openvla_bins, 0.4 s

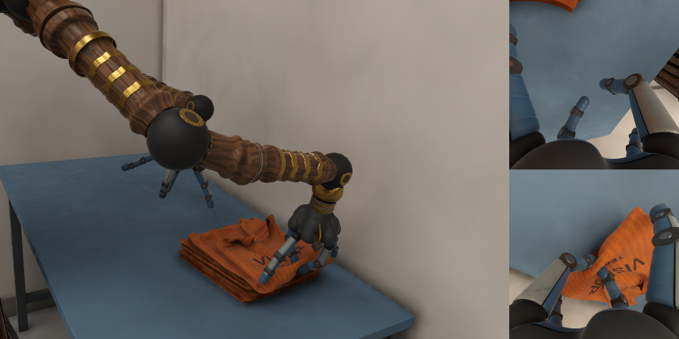R 116 245 1261, -23 86 45, -61 -49 62, 3, tips 0 -8 177, 126 0 172, 0 15 175, -126 0 172. L -276 64 1549, -41 86 29, -8 29 -95, 36, tips 0 28 178, 145 0 157, 0 -28 179, -143 0 161. Base. Camera 1489, 7 -95 -30

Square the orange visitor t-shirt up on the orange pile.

128 128 128 128 128 128 47 128 119 128 136 128 122 128 138 132 120 128 122 128 128 128 128 128 128 47 128 128 128 128 128 128 128 128 128 128 128 128 128 128 128
